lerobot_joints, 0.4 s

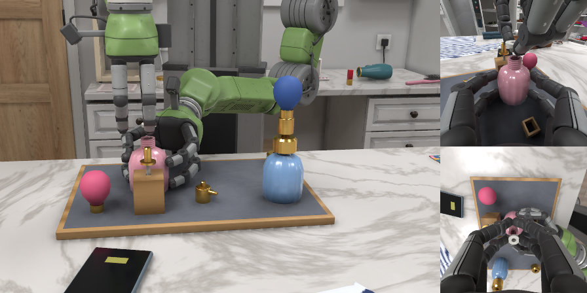R joints -21 18 76 17 123 144 -54, 562 -13 119, 0 0 -100, -95 -32 0, 0, tips 18 -8 146, 18 6 146, -18 16 146, -18 -17 146. L joints -37 -25 28 97 -39 -46 154, 550 4 45, 96 -10 -26, -10 -99 0, 51, tips 19 34 146, 18 -33 146, -18 -33 146, -18 33 146. Torso joints 722. Base. Camera 1190 195 297, -94 -13 -31, -14 99 1
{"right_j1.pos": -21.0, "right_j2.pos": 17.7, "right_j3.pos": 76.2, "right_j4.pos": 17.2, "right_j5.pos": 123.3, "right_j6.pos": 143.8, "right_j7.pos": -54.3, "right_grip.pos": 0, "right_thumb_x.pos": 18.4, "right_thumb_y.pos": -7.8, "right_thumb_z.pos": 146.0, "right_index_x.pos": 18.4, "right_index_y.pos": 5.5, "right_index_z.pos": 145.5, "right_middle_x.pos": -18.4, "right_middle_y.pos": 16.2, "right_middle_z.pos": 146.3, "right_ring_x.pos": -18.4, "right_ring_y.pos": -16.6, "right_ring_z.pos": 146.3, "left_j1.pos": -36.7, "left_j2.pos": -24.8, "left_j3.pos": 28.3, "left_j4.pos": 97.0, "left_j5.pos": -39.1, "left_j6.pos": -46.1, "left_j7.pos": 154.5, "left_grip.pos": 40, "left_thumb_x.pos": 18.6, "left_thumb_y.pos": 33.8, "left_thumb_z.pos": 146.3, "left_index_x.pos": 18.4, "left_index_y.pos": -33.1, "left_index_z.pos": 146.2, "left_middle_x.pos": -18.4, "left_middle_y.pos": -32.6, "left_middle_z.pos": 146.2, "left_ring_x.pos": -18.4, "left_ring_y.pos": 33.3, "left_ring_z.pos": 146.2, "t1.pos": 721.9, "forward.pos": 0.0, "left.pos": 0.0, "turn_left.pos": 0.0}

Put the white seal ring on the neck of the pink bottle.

{"right_j1.pos": -21.0, "right_j2.pos": 17.6, "right_j3.pos": 75.9, "right_j4.pos": 17.2, "right_j5.pos": 123.2, "right_j6.pos": 143.7, "right_j7.pos": -54.1, "right_grip.pos": 0, "right_thumb_x.pos": 18.4, "right_thumb_y.pos": -6.4, "right_thumb_z.pos": 144.6, "right_index_x.pos": 18.4, "right_index_y.pos": 2.5, "right_index_z.pos": 144.5, "right_middle_x.pos": -18.4, "right_middle_y.pos": 10.6, "right_middle_z.pos": 144.3, "right_ring_x.pos": -18.4, "right_ring_y.pos": -11.0, "right_ring_z.pos": 144.3, "left_j1.pos": -36.7, "left_j2.pos": -24.8, "left_j3.pos": 28.3, "left_j4.pos": 96.9, "left_j5.pos": -39.3, "left_j6.pos": -46.1, "left_j7.pos": 154.6, "left_grip.pos": 29, "left_thumb_x.pos": 18.4, "left_thumb_y.pos": 23.9, "left_thumb_z.pos": 144.1, "left_index_x.pos": 18.4, "left_index_y.pos": -17.5, "left_index_z.pos": 142.6, "left_middle_x.pos": -18.4, "left_middle_y.pos": -17.8, "left_middle_z.pos": 142.9, "left_ring_x.pos": -18.4, "left_ring_y.pos": 18.6, "left_ring_z.pos": 142.8, "t1.pos": 721.8, "forward.pos": 0.1, "left.pos": 0.0, "turn_left.pos": 0.0}
